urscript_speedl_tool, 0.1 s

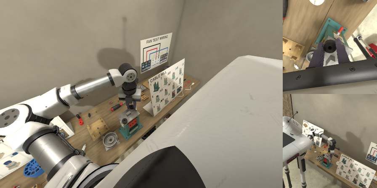R -57 433 344, 0 100 -1, 100 0 -8, 26. Base. Camera 607, 0 69 72, 100 0 0

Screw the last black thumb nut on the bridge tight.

speedl(in_tool([0.000, 0.000, 0.000, 0.01, 0.00, 2.06]), a=5)
rq_move(208)
set_base([0.000, 0.000, 0.00])
